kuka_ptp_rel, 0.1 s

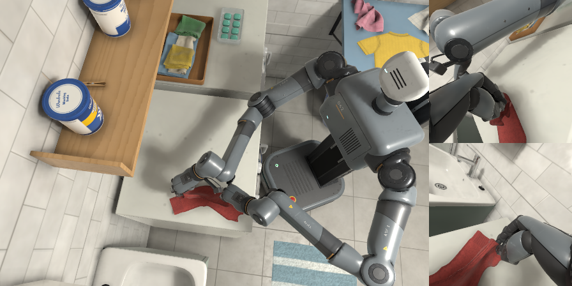R joints 53 13 -37 71 13 -72 46, 738 -25 939, 11 0 -99, 99 2 11, 0, tips 17 46 120, 24 58 125, 6 57 124, -13 52 121. L joints 62 66 -69 118 69 -38 15, 566 54 941, 8 -10 -99, -56 82 -13, 0, tips 17 -47 120, 24 -54 124, 6 -57 125, -13 -50 121. Torso joints 636. Base. Camera 692 213 2095, -11 -31 -94, -94 34 0

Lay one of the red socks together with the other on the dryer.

R: PTP_REL {A1 0.37, A2 -0.65, A3 -0.39, A4 -1.61, A5 -0.21, A6 1.01, A7 0.30}
L: PTP_REL {A1 -0.42, A2 0.07, A3 -0.19, A4 -0.57, A5 0.31, A6 0.57, A7 -0.94}
